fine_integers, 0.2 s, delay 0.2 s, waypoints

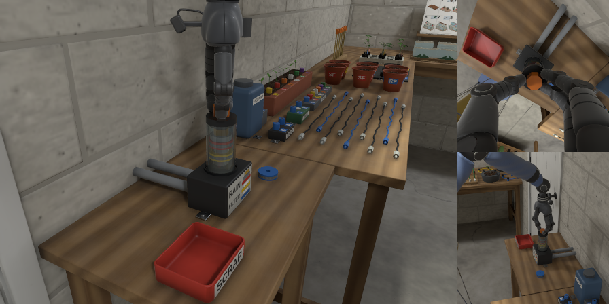R 697 55 210, 1 1 -100, 74 -67 1, 27, tips 0 -25 176, 15 24 178, -15 25 178. Camera 272 492 398, 61 -67 -42, -73 -68 2
69672,5519,20955,28722,12723,200,2695,0,-2483,17642,1517,2406,17810,-1517,2518,17810

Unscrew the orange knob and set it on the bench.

69700,5578,21058,31480,-139,105,3667,0,-2982,17646,1517,2912,17815,-1517,2938,17814
